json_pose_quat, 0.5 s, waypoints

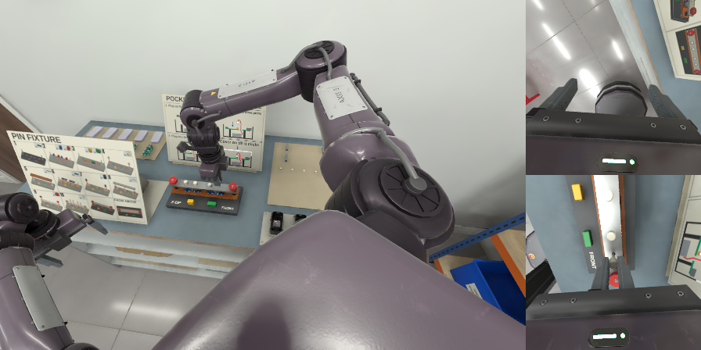R 495 -276 116, 0 0 -100, 55 -84 0, 12. L 621 128 106, 0 0 -100, 0 -100 0, 110. Base. Head -49 52. Camera 106 -59 680, 40 -47 -79, -76 -65 0
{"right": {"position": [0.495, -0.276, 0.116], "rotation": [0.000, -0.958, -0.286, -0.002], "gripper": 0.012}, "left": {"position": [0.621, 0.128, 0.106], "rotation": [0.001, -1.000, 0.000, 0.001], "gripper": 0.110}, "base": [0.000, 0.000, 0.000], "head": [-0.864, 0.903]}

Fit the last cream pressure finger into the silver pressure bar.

{"right": {"position": [0.495, -0.276, 0.103], "gripper": 0.000}, "left": {"rotation": [0.000, -1.000, 0.000, 0.000]}}
